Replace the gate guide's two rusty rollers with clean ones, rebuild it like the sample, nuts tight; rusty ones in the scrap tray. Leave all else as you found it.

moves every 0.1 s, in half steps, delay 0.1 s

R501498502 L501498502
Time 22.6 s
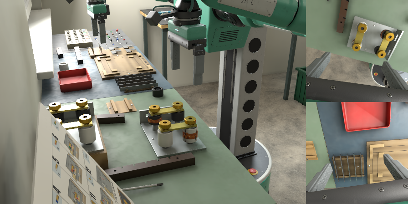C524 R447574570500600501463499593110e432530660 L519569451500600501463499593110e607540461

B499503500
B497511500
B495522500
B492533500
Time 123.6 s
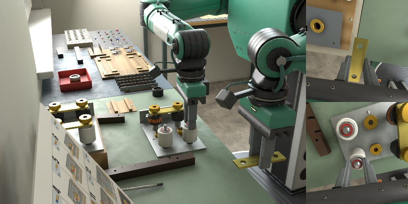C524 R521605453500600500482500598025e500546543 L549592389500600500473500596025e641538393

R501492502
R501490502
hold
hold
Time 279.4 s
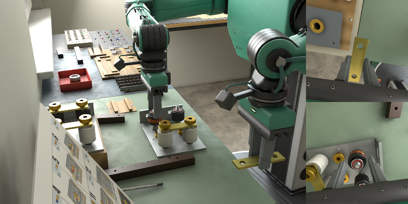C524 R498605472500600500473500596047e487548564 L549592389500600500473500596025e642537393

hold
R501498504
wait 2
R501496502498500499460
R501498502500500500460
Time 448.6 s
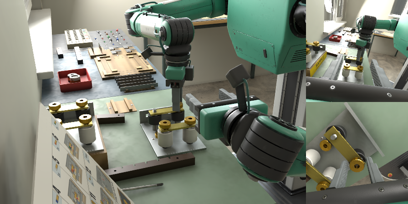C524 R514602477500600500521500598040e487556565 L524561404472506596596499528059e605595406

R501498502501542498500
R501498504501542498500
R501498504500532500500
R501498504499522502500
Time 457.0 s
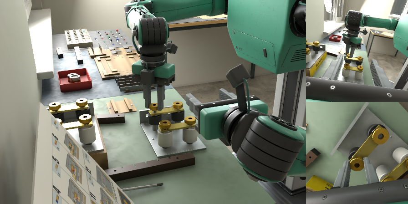C524 R497600472500600500587500451028e487551565 L524561404472506596596499528059e605594406

R499504504501614498500
R499504504501620498500
R499504504501620498500
R499504504500620500500
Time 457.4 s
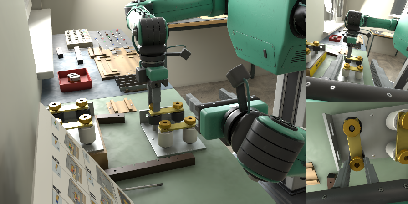C524 R497600472500600500521500402028e487551564 L524561404472506596596499528059e605595406

R499504504500620500500e502510501
R499504504501620498500
R499504504501620498500
R499504504501620498500e502512499
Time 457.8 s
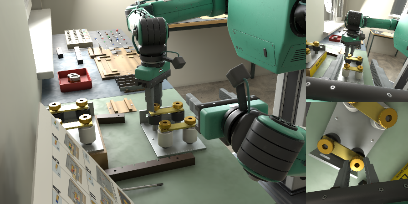C524 R497600472500600500437500423028e487553564 L524561404472506596596499528059e605594406

R501504504501618498500
R501504504501618498500
R501504504501620498500e502514499
R501504504501620498500
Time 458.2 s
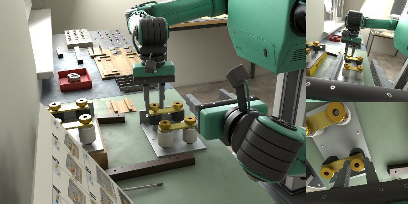C524 R498601472500600499400500500028e487556564 L524561404472506596596499528059e605594406

R501504504501620498500
R501504504501620498500e503514497
R501504504501620496500
R501504504501620496500
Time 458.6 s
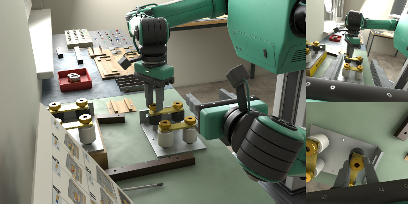C524 R498601472499600500438500578028e488558564 L524561404472506596596499528059e605594406

R501504504501620498500
R501504504501618498500e505516497
R501504504501618498500
R499504504501620498500
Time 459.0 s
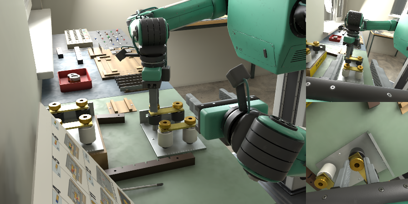C524 R498601472500600500523500597028e489561563 L524561404472506596596499528059e605594406

R499504504501620498500
R499504504500612500500e506518495
R499504504500568500500
R501504504500526500500
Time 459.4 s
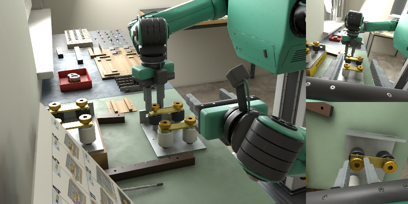C524 R498601472500600500587501550028e490565563 L524561404472506596596499528059e605595406

hold
hold
R501498502
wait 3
R501500504500450500512
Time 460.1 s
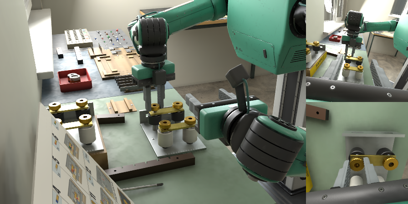C524 R498601472500600500589501545028e490566563 L524561404472506596596499528059e605595406

R498502506500400500500
R498504506500384500500e495484503
R501500504499384502500
R501496502499384502500
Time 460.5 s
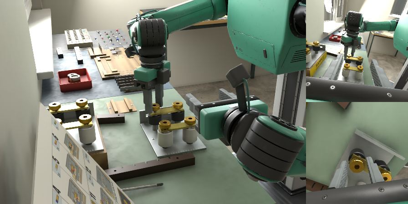C524 R497602473500600500549500587040e489564564 L524561404472506596596499528059e605595406

R502496501500382500500e498482499
R502498501500384500500
R501498502499382502500
R501498502499382502500e498484499
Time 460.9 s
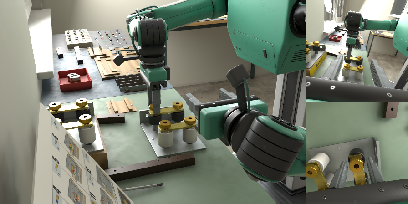C524 R497601472500600500463500593040e488560564 L524561404472506596596499528059e605595406

R501498502500382500500
R501498502500382500500
R499498502498382499500
R499496502498384501500e498486499
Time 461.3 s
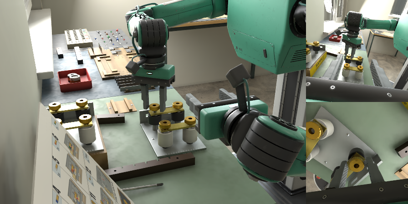C524 R497601473500600500404500529040e488557564 L524561404472506596596499528059e605595406

R501496502499384502500
R503498503499384502500
R501498502499382502500
R499498502499382502500e501490498
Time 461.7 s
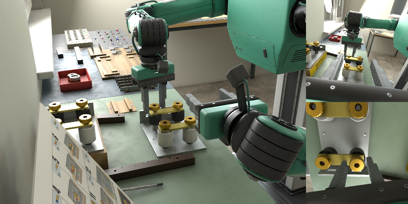C524 R497601472500600500417500445040e487555565 L524561404472506596596499528059e605595406

R501498502500384500500
R501498502500382500500
R501498502499382502500e501492498
R501498502498382501500
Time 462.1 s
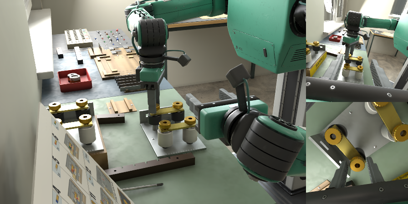C524 R497601472500600500491500400040e487553565 L524561404472506596596499528059e605594406

R501498502498382501500
R501498502499384502500
R501496502499392502500e501492498
R501498502500434500500
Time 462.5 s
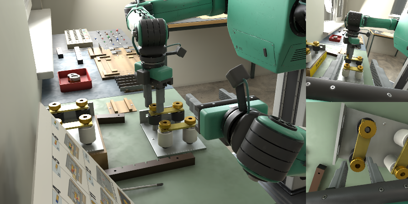C524 R497601473500600500572500431040e487552565 L524561404472506596596499528059e605594406

R499498502500476500500
hold
R501498502
R501498502500510500481
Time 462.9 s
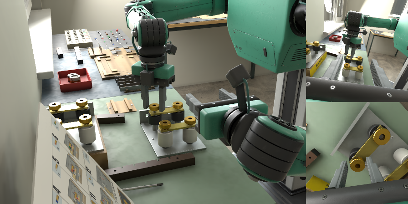C524 R497601472500600500590500456040e487551565 L524561404472506596596499528059e605594406

R501498502500550500500
R501498502500594500500
R499498504501614498500
R499498504501618498500e502504494
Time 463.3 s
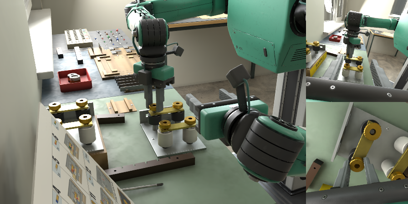C524 R498601472500600500567500426028e487552565 L524561404472506596596499528059e605594406

R499498504500620500492
R499498504500620500500
R499498504500618500500
R499498504501620498500
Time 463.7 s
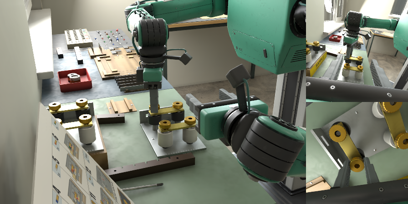C524 R498601472500600500485500401028e487554565 L524561404472506596596499528059e605594406

R501498504501618498500e504508495
R501498504502618499500
R501498504502618499500
R501498504501618498500
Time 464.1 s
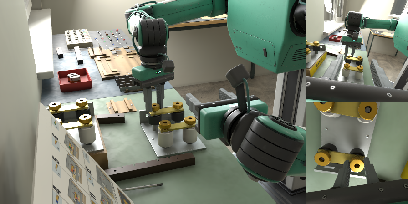C524 R498601472500600499413500451028e487556565 L524561404472506596596499528059e605594406

R501498504501620498500e503510497
R500498506501618498500
R501498504501618498500
R501498504501620496500
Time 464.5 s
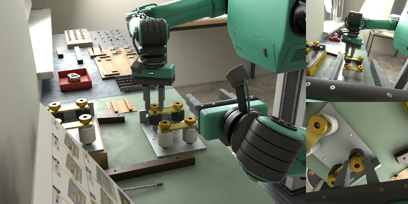C524 R498601472499600499407500537028e488559564 L524561404472506596596499528059e605594406

R501498504501620498500e506514495
R501498504501618498500
R501498504501618498500
R501498504501620498500e506516494
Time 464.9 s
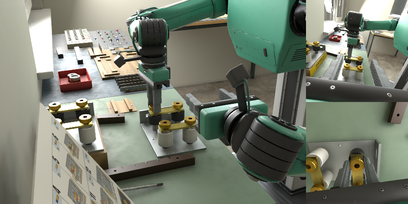C524 R498601472500600500471500596028e489562564 L524561404472506596596499528059e605594406

R501498504500620500500e499492498
R501498504500618500500e498490499
R501498504501618498500
R501498504501610498500
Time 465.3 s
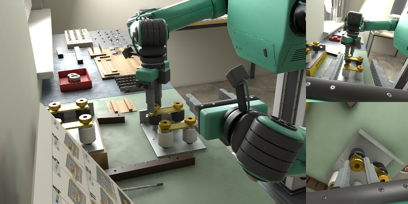C524 R498601472500600500557500582028e489563564 L524561404472506596596499528059e605594406

R501498504501568498500
R501498504502524501500
hold
hold
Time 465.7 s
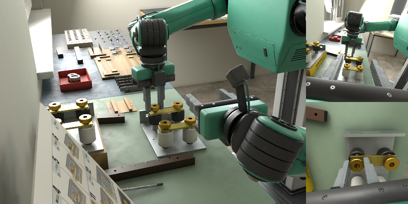C524 R498601472500600500591500542028e490566563 L524561404472506596596499528059e605594406

R501498502500500500500
hold
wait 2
R501498504500450500512
R501498504500400500500
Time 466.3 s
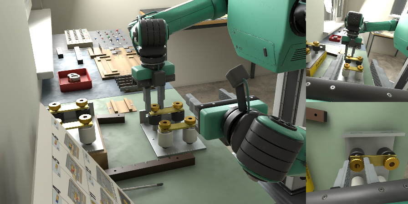C524 R498601472500600500589500546028e490566563 L524561404472506596596499528059e605594406

R501498504500382500500e494480505
R501498502499380502500
R501498502499382502500
R501498502500382500500
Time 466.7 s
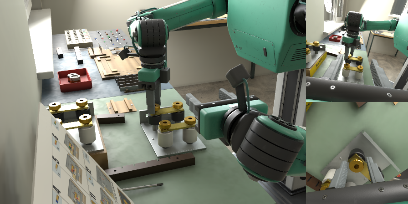C524 R497601473500600500521500598040e489562564 L524561404472506596596499528059e605594406

R499498502500382500500e497478497
R501498502500382500500
R501496502498382501500
R501498502498382501500
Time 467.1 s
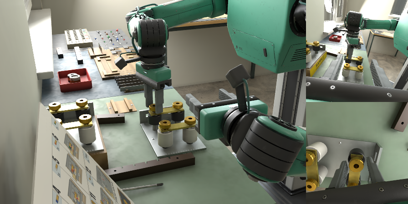C524 R497601473500600500437500578040e488558564 L524561404472506596596499528059e605594406

R501498502500382500500e499484496
R501498502500382500500
R501496502499382502500
R501498502499382502500
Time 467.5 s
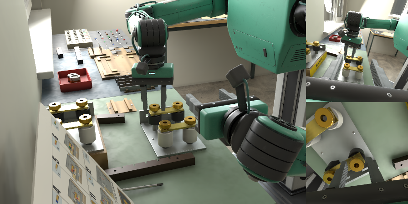C524 R497601473500600500400500498040e487556565 L524561404472506596596499528059e605594406

R501498502499382502500e500490500
R499498502498382501500
R499498502498382499500
R501498502500382500500e501490498
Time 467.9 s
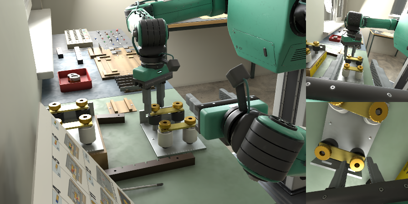C524 R497601473500600499438500421040e487554565 L524561404472506596596499528059e605594406

R501498502499380502500
R501498502499382502500
R501498502499384502500e501492496
R501498502498384501500
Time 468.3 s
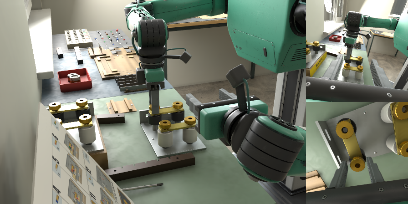C524 R497602473500600500523500403040e487552565 L524561404472506596596499528059e605594406

R501498502498380501500
R501498502500390500500
R501496502500432500500e502494494
hold
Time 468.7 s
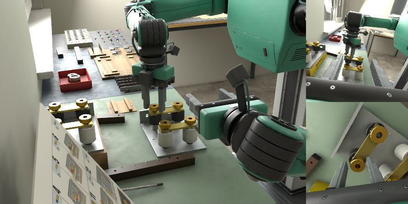C524 R497601473500600500589500454040e487550565 L524561404472506596596499528059e605594406

hold
R501498502500500500500
hold
hold
R501498502500550500481
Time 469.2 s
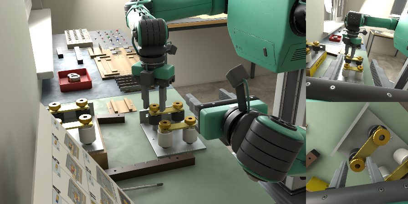C524 R497601473500600500589500455040e487550565 L524561404472506596596499528059e605594406

R499498502500600500500
R499500502500618500500e502502494
R499498504500618500500
R499498504500618500500
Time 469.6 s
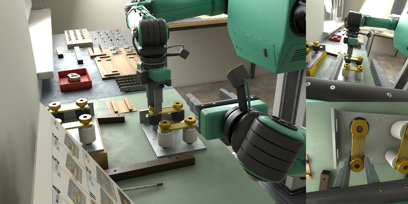C524 R498601472500600500539500408029e487551565 L524561404472506596596499528059e605594406

R499498504500618500500
R499498504501618498490
R499498504501620498500e503508497
R498498506501618498500
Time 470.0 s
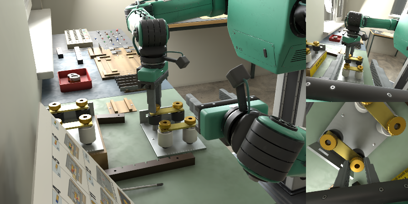C524 R498601472500600499453499412029e487553565 L524561404472506596596499528059e605594406

R498500506502618499500
R498500506502618499500e504508495
R498498506501618498500
R500500506501618498500
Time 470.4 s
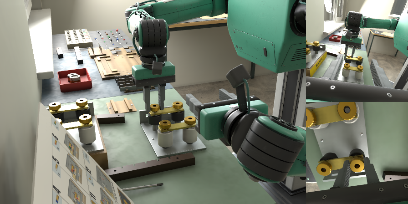C524 R498601472499600499402499482029e487555565 L524561404472506596596499528059e605594406

R500500506501618496500e504514495
R500500506501618496500
R500498506501618496500
R500498506501618498500e504512493
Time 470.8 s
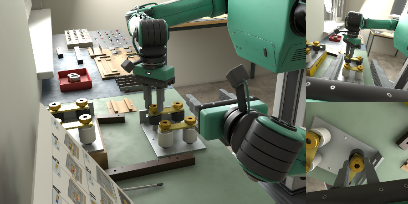C524 R497602472499600499425500566029e488557564 L524561404472506596596499528059e605594406

R500498506501618498500
R501498504501618498500
R501498504501618498500e506516495
R501500504501618498500
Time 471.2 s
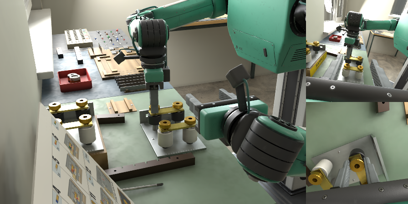C524 R497602472500600500504500600029e488561564 L524561404472506596596499528059e605594406

R501500504501618498500
R501500504501618498500e506516494
R501500504501610498500
R501500504500568500500
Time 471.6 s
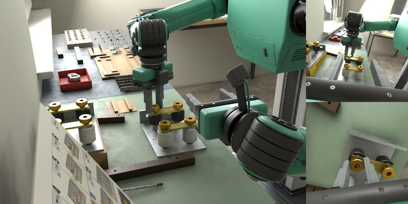C524 R497602472500600500580500560029e489564563 L524561404472506596596499528059e605594406

R501498504500524500500
hold
hold
R501498504500450500511
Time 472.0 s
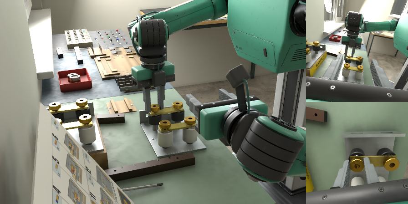C524 R497602472500600499591500542029e490566563 L524561404472506596596499528059e605594406

R501498504500400500500
R501498502500382500500e496478499
R502498501499382502500
R502498501499380502500
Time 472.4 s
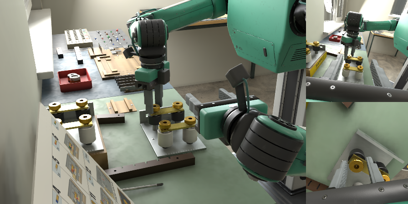C524 R497602473500600500542500591040e489563564 L524561404472506596596499528059e605594406

R501498502500382500500
R499498502500384500500e498484501
R501498502499382502500
R501496502498382501500
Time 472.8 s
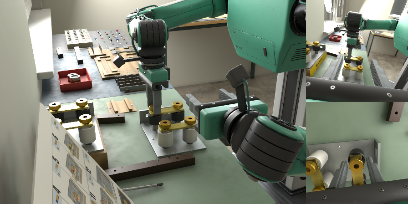C524 R497602472500600500455500589040e488560564 L524561404472506596596499528059e605594406

R501498502500382500500e498484499
R501500502500382500500
R501498502499384502500
R501496502499382502500
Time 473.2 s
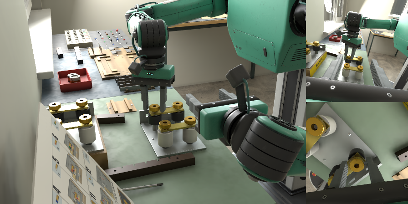C524 R497602472500600500402500521040e488556564 L524561404472506596596499528059e605594406

R501496502499382502500e499484496
R501498502500382500500
R499498502500382500500
R499498502498382501500
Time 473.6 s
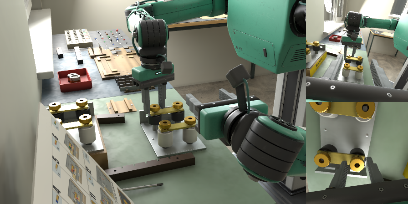C524 R497602472500600500423500436040e487554565 L524561404472506596596499528059e605594406

R501498502498382501500e499492502
R501498502499382502500
R501498502499382502500
R501500502500382500500e500492500
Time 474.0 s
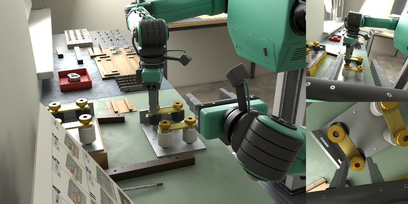C524 R497602472500600500502500400040e487552565 L524561404472506596596499528059e605594406

R501498502500382500500
R501496502499382502500
R501496502498390501500
R501498502498432499500
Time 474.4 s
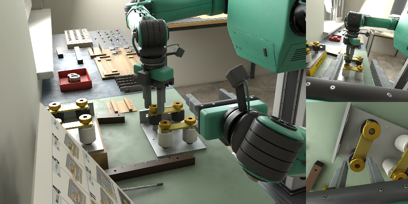C524 R497602472500600500579500439040e487551565 L524561404472506596596499528059e605594406

R501498502500476500500
hold
hold
R499498502500552500481e501496496
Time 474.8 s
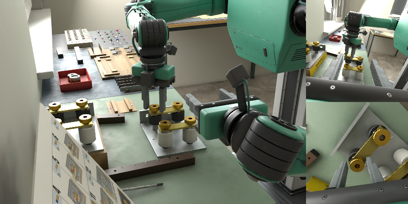C524 R497602472500600500590500456040e487551565 L524561404472506596596499528059e605594406

R499498502500600500500
R501498502500618500500
R499498504500618500500
R499498504501620498500e502508501
